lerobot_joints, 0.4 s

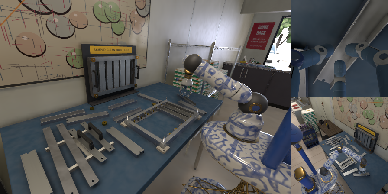R joints -19 63 -79 95 63 78 50, 495 -224 907, -1 0 -100, -51 -86 0, 20, tips 0 -18 147, 15 9 147, -16 9 147. Torso joints 501. Base. Camera 67 774 1301, 60 -70 -39, -74 -67 7
{"j1.pos": -19.2, "j2.pos": 62.9, "j3.pos": -79.2, "j4.pos": 94.9, "j5.pos": 63.0, "j6.pos": 78.3, "j7.pos": 50.5, "grip.pos": 14, "thumb_x.pos": 0.0, "thumb_y.pos": -17.7, "thumb_z.pos": 146.5, "index_x.pos": 15.4, "index_y.pos": 9.1, "index_z.pos": 146.5, "middle_x.pos": -15.7, "middle_y.pos": 9.5, "middle_z.pos": 146.9, "t1.pos": 501.4, "forward.pos": 0.0, "left.pos": 0.0, "turn_left.pos": 0.0}

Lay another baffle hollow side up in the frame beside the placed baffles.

{"j1.pos": -18.8, "j2.pos": 64.2, "j3.pos": -76.8, "j4.pos": 96.7, "j5.pos": 65.1, "j6.pos": 75.1, "j7.pos": 49.1, "grip.pos": 12, "thumb_x.pos": 0.0, "thumb_y.pos": -14.7, "thumb_z.pos": 146.5, "index_x.pos": 13.5, "index_y.pos": 8.1, "index_z.pos": 146.5, "middle_x.pos": -12.7, "middle_y.pos": 7.5, "middle_z.pos": 146.9, "t1.pos": 501.4, "forward.pos": 0.0, "left.pos": -0.1, "turn_left.pos": 0.0}
